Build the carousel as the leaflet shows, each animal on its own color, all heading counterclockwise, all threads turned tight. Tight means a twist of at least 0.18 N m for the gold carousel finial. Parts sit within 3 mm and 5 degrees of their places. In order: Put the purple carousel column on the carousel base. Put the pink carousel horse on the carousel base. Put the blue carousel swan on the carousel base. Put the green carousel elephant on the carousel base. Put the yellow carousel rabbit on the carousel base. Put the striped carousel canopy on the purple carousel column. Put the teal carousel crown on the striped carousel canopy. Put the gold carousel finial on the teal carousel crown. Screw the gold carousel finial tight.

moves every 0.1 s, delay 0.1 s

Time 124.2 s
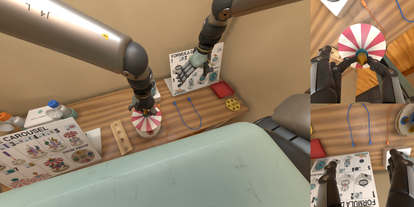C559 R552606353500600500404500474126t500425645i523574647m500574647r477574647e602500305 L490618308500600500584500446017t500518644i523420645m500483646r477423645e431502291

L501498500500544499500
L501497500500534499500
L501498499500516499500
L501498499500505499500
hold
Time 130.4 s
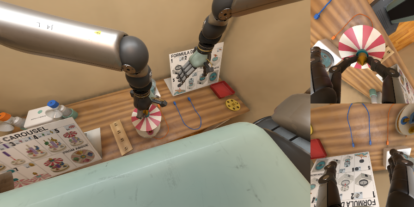C559 R552605353500600500404500474126t500425645i523574647m500574647r477574647e602500305 L490618309500600500459500409019t500519644i523404635m500483646r477404634e421521300

L499498499500507500500i500507504r500507505
L499498499500524500500i500507504r500507504
L500498499501538499500i500507504r500507504
L499498499501544499500i500507504r500507504
L499498499500545499500i500507504r500507504
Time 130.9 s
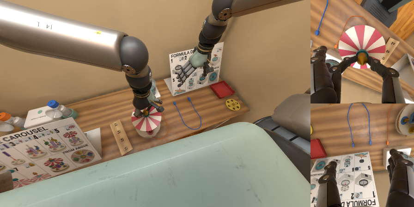C559 R552605353500600500404500474126t500425645i523574647m500574647r477574647e602500305 L490618309501600500421500439019t500519644i523414641m500483646r477413640e421520300

L500498499500544499500i500507504r500507504
L500498499500544499500i500506503r500507503
L499498499501545499500
L499498499501545499500
L499498499500544500500
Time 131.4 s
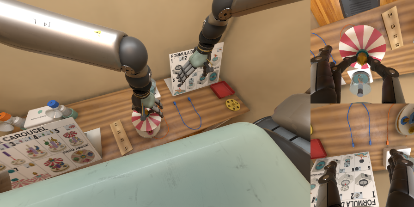C559 R552605353500600500404500474126t500425645i523574647m500574647r477574647e602500305 L490618309501600500401501517019t500519644i523422645m500482646r477422645e422517299

L500498499500544500500
L500498499500545499500
L499498499500545499500
L499498499500544499500
L499498499500544499500
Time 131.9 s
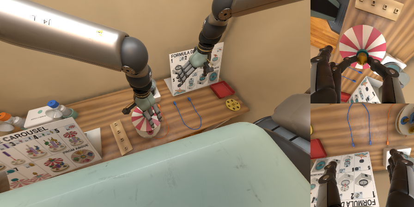C559 R552605353500600500404500474126t500425645i523574647m500574647r477574647e602500305 L490618309500600499440501580019t500519644i523422645m500482646r477422645e423514298

L499498499500544499500
L499498499501544499500
L499498499501545499500
L499498499500545500500
L499498499500544500500
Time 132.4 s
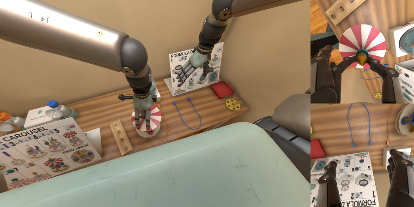C559 R551605353500600500404500474126t500425645i523574647m500574647r477574647e601500305 L490618309500600499519501598019t500519644i523422645m500482646r477422645e425511296

L499498499500544499500
L499498498500544499500
L499498498500545499500
L499498499500544499500
L499498499501544499500
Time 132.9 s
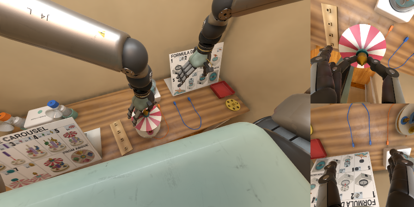C559 R551605353500600500404500474126t500425645i523574647m500574647r477574647e601500305 L490618309500600499589500546019t500519644i523422645m500482646r477422645e427507294

L499498499501545499500
L499498499500544500500
L499498499500545500500
L499498499500545499500
L499498499500545499500
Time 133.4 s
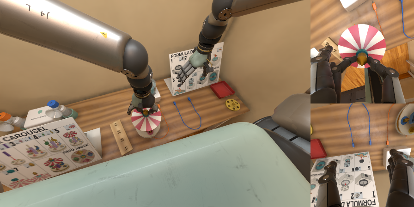C559 R551605353500600500404499474126t500425645i523574647m500574647r477574647e601500305 L490618309500600499593500464019t500519644i523422645m500482646r477422645e430503292

L499498499501544499500
L499497499501545499500
L499497499500544499500
L499498499500530500500
L500497499500512500500
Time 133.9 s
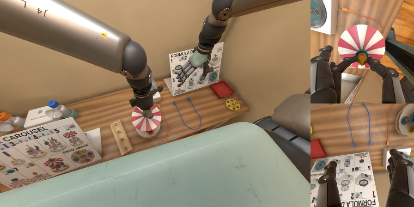C559 R551605353500600500404500474126t500425645i523574647m500574647r477574647e601500305 L490618309500600500547499412019t500519644i523422645m500483646r477422645e431500290

hold
hold
Lt500483493m500527487
Lt500497499m500505499
Lt500501500m500499500
hold
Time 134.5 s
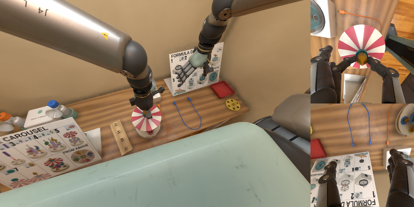C559 R552605353500600500404500474126t500425645i523574647m500574647r477574647e601500305 L490618309500600500543500409022t500520644i523422645m500481647r477422645e432500290

Lt500500499m500500499
Lt500500499m500500499
Lt500504500i500498499m500497500r500498499
Lt500506500i500488494m500495500r500489494
Lt500507501i500486492m500495500r500486492
L499500498t500503501i500483489m500497500r500482490
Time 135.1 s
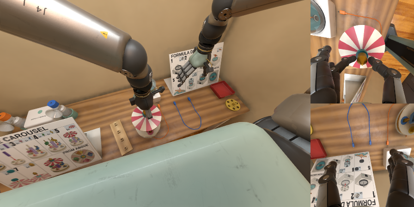C559 R551605353500600500404499474126t500425645i523574647m500574647r477574647e601500305 L490617309500600500543500410030t500525644i523416643m500477647r477418642e432499290

L499500498500491500500i500486490m500499500
L499500498500470500500i500489492r500491494e497504503
L499499499501453501500i500493494r500494495
L499499499501445501500
L500500499500445500500
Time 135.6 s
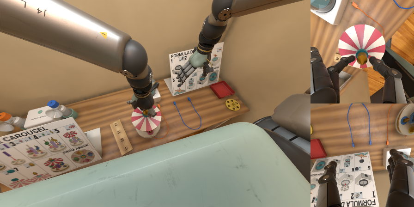C559 R551606353500600500404500474126t500425645i523574647m500574647r477574647e601500305 L490618309500600500581500441034t500527645i523399631m500475647r477401632e431501291

L500500499500445500500i500496496
L499500499500445501500i500496496r500499499e496510506
L499499499500444501500i500496496
L499499499500444501500i500496496
L500499498500444501500i500496496r500499499
